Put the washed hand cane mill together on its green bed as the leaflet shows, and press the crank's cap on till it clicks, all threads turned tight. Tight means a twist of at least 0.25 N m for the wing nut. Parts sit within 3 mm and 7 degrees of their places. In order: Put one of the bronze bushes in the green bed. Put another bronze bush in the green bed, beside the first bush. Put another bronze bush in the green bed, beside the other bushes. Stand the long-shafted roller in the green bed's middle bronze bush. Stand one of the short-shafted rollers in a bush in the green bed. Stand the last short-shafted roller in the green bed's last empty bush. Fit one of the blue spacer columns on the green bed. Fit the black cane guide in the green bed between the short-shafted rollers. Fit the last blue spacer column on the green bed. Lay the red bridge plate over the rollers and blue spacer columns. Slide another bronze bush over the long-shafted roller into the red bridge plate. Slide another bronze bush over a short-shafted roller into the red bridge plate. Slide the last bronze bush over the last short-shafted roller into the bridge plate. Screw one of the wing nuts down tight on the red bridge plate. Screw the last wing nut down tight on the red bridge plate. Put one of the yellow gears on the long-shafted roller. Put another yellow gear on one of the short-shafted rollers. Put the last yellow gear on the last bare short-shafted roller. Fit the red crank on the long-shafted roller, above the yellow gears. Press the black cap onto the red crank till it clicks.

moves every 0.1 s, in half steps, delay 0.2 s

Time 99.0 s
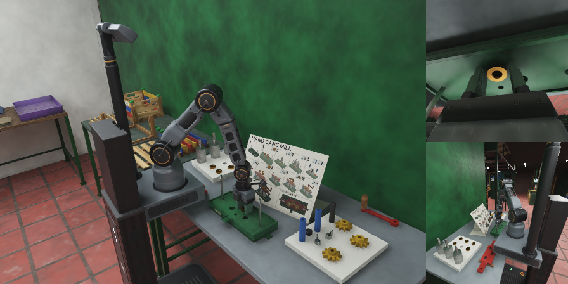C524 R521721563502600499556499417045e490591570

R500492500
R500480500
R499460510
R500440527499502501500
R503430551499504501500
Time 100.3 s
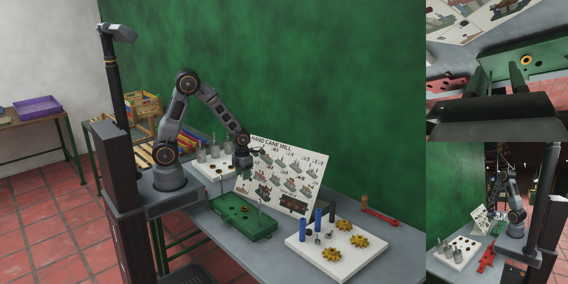C524 R522692593501600499550499413044e467576585

R507436595501508501500
R507436595501508501500
R507436595501506501500
R508436593503506500500
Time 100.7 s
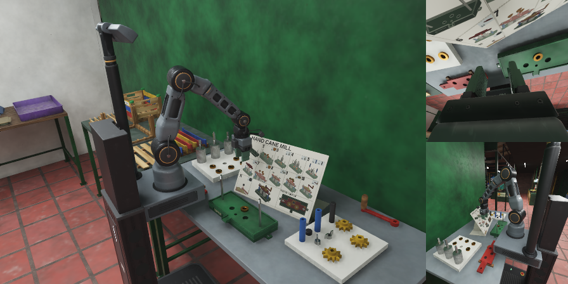C524 R524678612501600499545498411044e461575590

R508438593503508500500
R507448597500508500500
R508464603500508500500
R507494600501508501500
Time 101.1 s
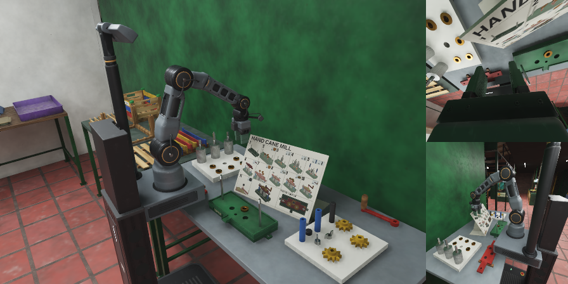C524 R525664632501600500540499409044e459575594

R508528590501506501500
R506562575501504501500
R504588559501504499500
R503600548501504499503
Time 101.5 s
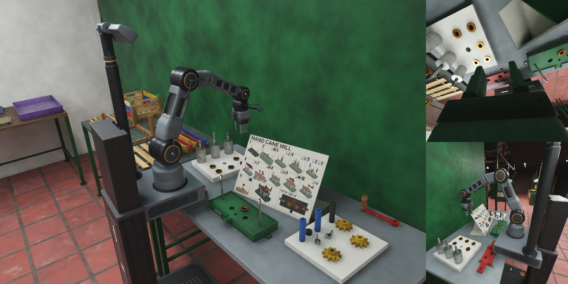C524 R526662653500600499535499406044e465579604

R505604545503504500500
R505606545501504501500
R503606545
R501602544501502499500
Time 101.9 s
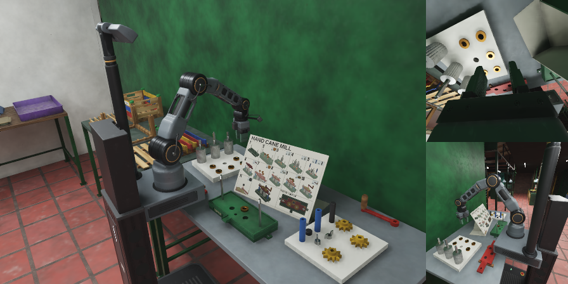C524 R527681664500600499533500405044e473588615

R504596541501504499500
R503582532
R504560520
R501536508
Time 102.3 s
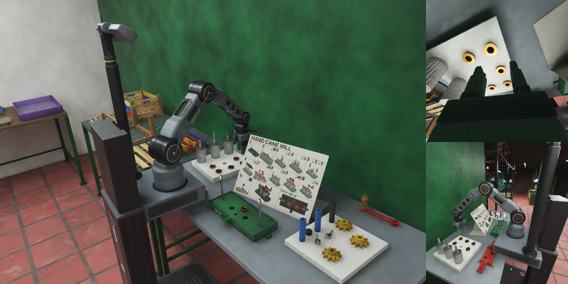C524 R527703674500600499530499405047e480601626

R500514503
hold
hold
hold
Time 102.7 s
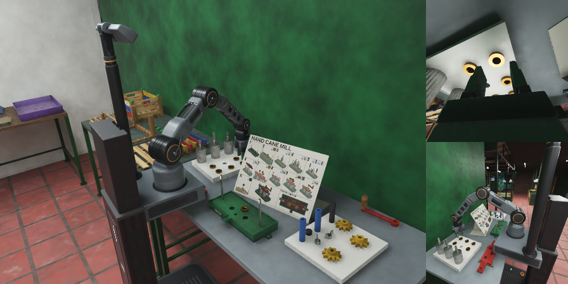C524 R528711677500600500530500405047e483607629

hold
R500512500
R500526500
R501538501
R501540501
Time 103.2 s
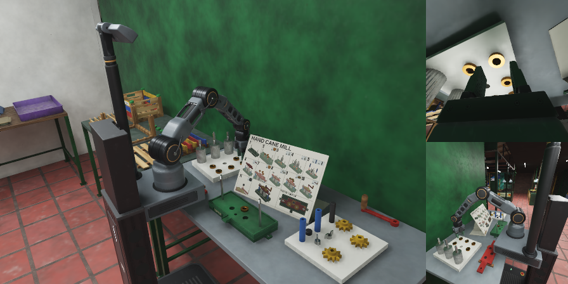C524 R528713677500600500530500405047e483607629

R500534500
R500524500
R500512500
hold
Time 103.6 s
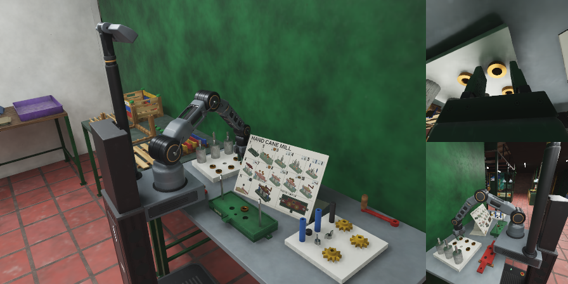C524 R528721677500600500530500405047e485612631

hold
R499500499500500500480
hold
R500500500
hold
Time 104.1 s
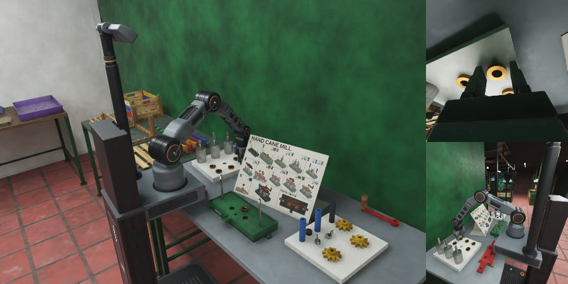C524 R528722677500600500530500405047e485613632

hold
hold
hold
hold
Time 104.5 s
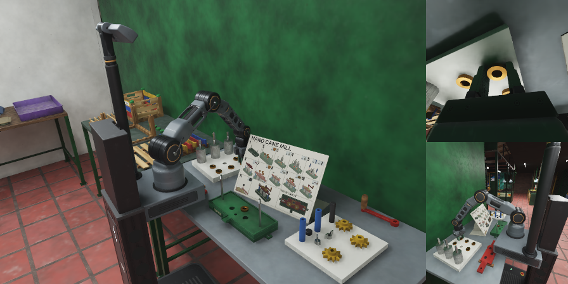C524 R528722677500600500530500405035e485613632

hold
R500500500500500500490
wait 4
R500492500
R500482500
R500470500
R500460497
R499442492
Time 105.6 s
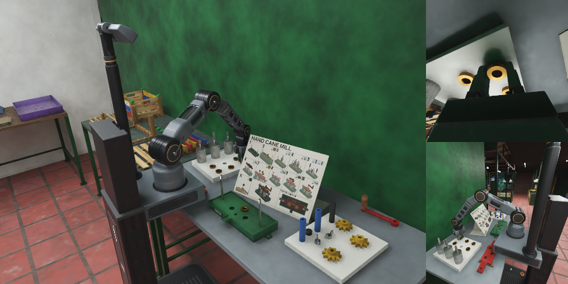C524 R528719677500600500530500405034e485612631

R498422482
R492410466
R490406454
R490404448
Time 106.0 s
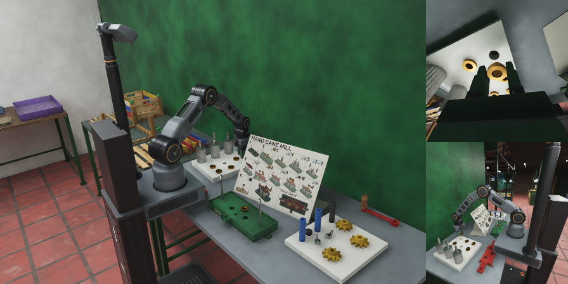C524 R527706674500600500530500405034e482604627

R490404448
R490406448
R491406447
R491406444
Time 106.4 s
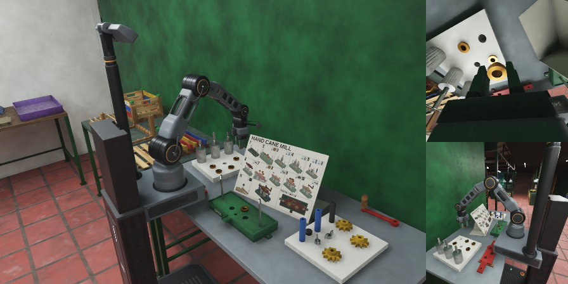C524 R525685664500600500530500405034e474589616

R488412438
R484428427
R484450413
R482486403
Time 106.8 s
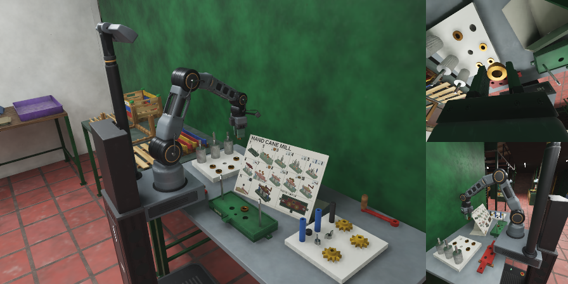C524 R523666651500600500530500405034e465579604

R481516401
R480534399
R480538399
R480538399
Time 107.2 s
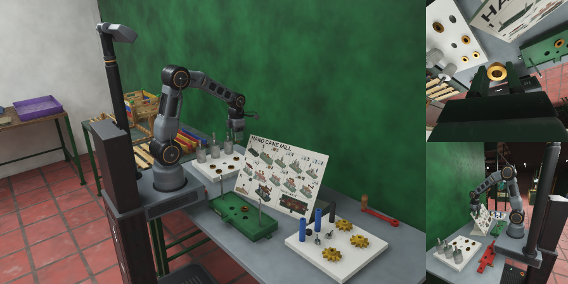C524 R519665631500600500530500405034e456574593

R480536399
R480536399
R480538399
R481538401
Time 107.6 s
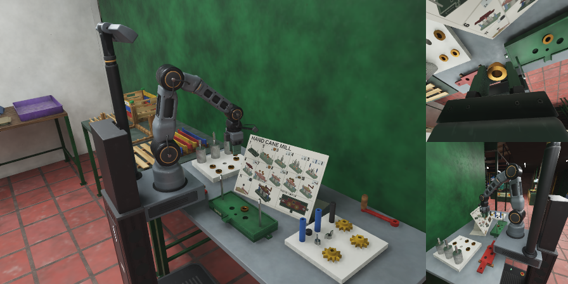C524 R515673610500600500530500405034e451572586

R481538401
R482542403
R482550406500500500500
R484562416
